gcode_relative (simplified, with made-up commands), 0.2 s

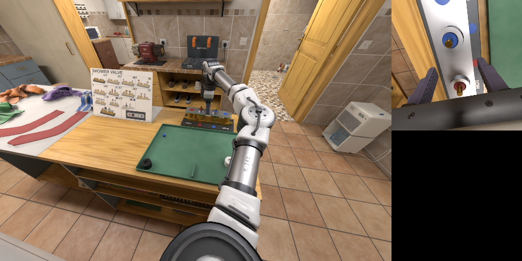R 896 113 971, 2 -1 -100, -100 -9 -1, 66. Base. Camera 251 21 1380, 72 19 -67, 25 -97 0

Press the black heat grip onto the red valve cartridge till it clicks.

G91 G1 X-23.7 Y12.5 Z20.6 A0.0 B-0.1 C4.3 S66.5
